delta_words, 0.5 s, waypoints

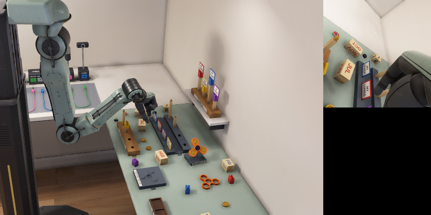R 2 1021 1677, 30 95 5, 17 -10 98, 18, tips 19 30 148, 20 82 150, 8 52 90, -13 48 79. Base. Camera 1945, 3 50 87, 100 -6 0

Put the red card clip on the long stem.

R right 164 near 112 cw 33 tipleft 1t500500501i499500500m500500500r500500500 B500500500
